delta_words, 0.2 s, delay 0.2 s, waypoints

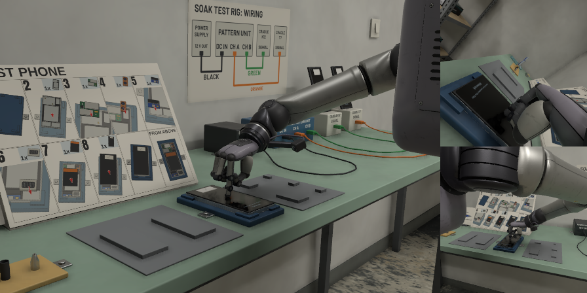R 21 278 896, -22 94 -25, -68 -33 -66, 0, tips 18 37 67, 15 39 104, 5 37 63, -8 34 55. Base. Camera 310, 0 21 98, 100 -2 0

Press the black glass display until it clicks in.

R up 14 tipaway 0t500500500i500501500m500500500r500500501 B500500500
